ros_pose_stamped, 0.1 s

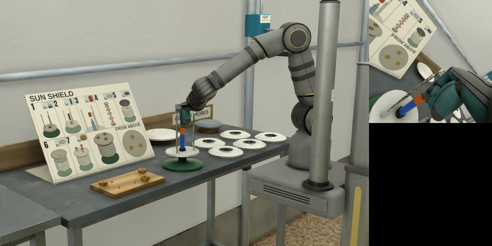R 424 211 985, 27 -12 -96, 86 -42 29, 0, tips 17 37 68, 15 39 104, 5 37 62. Base. Camera -687 1350 1355, 68 -70 -22, -72 -70 0
pose: {position: {x: 0.4243, y: 0.2113, z: 0.9850}, orientation: {x: 0.840, y: 0.522, z: 0.081, w: 0.125}}
gripper: {position: 0.0000}
thumb: {thumb_x: 0.0173, thumb_y: 0.0370, thumb_z: 0.0676}
index: {index_x: 0.0147, index_y: 0.0391, index_z: 0.1042}
middle: {middle_x: 0.0049, middle_y: 0.0367, middle_z: 0.0624}
base: {forward: 0.0000, left: 0.0000, turn_left: 0.000}

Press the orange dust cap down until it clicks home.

pose: {position: {x: 0.4229, y: 0.2114, z: 0.9798}, orientation: {x: 0.840, y: 0.524, z: 0.073, w: 0.123}}
thumb: {thumb_x: 0.0173, thumb_y: 0.0372, thumb_z: 0.0677}
index: {index_x: 0.0160, index_y: 0.0314, index_z: 0.1013}
middle: {middle_x: 0.0049, middle_y: 0.0367, middle_z: 0.0623}
base: {forward: 0.0001, left: -0.0001, turn_left: 0.000}
